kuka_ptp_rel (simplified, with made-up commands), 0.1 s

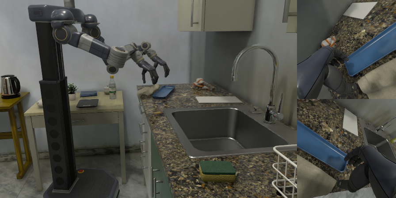R joints 1 67 -85 85 30 -95 93, 497 51 1013, 0 0 -100, 97 -23 0, 55, tips 15 12 125, 22 83 126, 4 80 126, -13 81 122, -29 83 111. L joints 46 37 -42 91 33 -80 -10, 555 275 1016, 1 0 -100, -97 24 -1, 67, tips 14 -5 125, 21 -87 127, 4 -88 126, -14 -85 123, -28 -89 109. Torso joints 699. Base. Camera 634 -1478 1334, -9 96 -27, 100 9 -1

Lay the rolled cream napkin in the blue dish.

R: PTP_REL {A1 -0.11, A2 -0.38, A3 -0.24, A4 0.01, A5 -0.33, A6 0.08, A7 0.31}
R: GRIP(62.1)
R: SET_ring({ring_x -0.3, ring_y 1.9, ring_z -0.2})
L: PTP_REL {A1 0.47, A2 -0.74, A3 -0.11, A4 0.36, A5 -0.21, A6 0.16, A7 -0.44}
L: GRIP(73.4)
L: SET_thumb({thumb_x 1.0, thumb_y -0.4, thumb_z 0.6})
L: SET_ring({ring_x 0.4, ring_y -3.0, ring_z -0.5})
L: SET_little({little_x 0.1, little_y -1.3, little_z -0.2})
